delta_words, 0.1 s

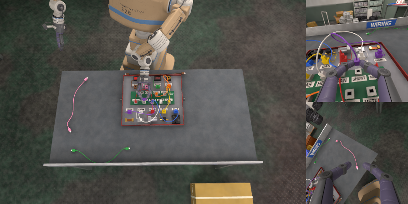R -561 1153 768, -18 81 -57, -53 41 74, 27, tips 0 -22 146, 0 22 146. L -65 1353 515, -3 47 -88, -100 4 6, 8, tips 0 13 146, 0 -12 146. Base. Camera 1437, 0 94 34, 100 0 0

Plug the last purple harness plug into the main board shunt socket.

R right 0 tipaway 0i500499500 L down 1 tipaway 0 close 8t500488495i500518492 B500500500
